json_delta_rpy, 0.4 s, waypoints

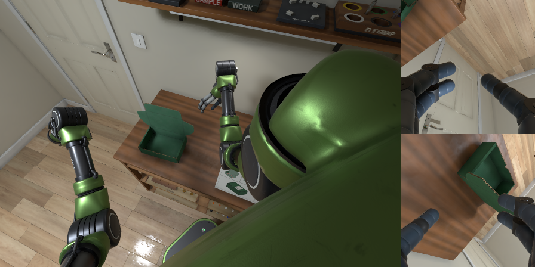R 511 -468 1079, 18 51 -84, 6 85 52, 70, tips 0 -44 145, 12 43 147, -12 43 147. L 706 81 1130, 39 -10 -92, 24 97 0, 30, tips 0 24 145, 12 -23 146, -12 -23 146. Base. Head -41 57. Camera 87 -48 1772, 40 -36 -84, -66 -75 0

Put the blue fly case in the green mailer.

{"right": {"position": {"x": -69.8, "y": -90.2, "z": -71.3}, "rotation": {"roll": 6.1, "pitch": 13.4, "yaw": -28.8}, "grip": 0.56, "thumb": {"thumb_x": 0.0, "thumb_y": -0.3, "thumb_z": 0.0}, "index": {"index_x": 0.0, "index_y": 0.4, "index_z": 0.0}, "middle": {"middle_x": 0.0, "middle_y": 0.4, "middle_z": 0.0}}, "left": {"position": {"x": 0.1, "y": 0.7, "z": -0.1}, "rotation": {"roll": 0.1, "pitch": 0.4, "yaw": 0.0}, "thumb": {"thumb_x": 0.0, "thumb_y": 1.0, "thumb_z": -0.1}, "index": {"index_x": 0.0, "index_y": 0.4, "index_z": 0.0}, "middle": {"middle_x": 0.0, "middle_y": -0.4, "middle_z": 0.1}}, "base": {"forward": 0.1, "left": 0.1, "turn_left": 0.0}}
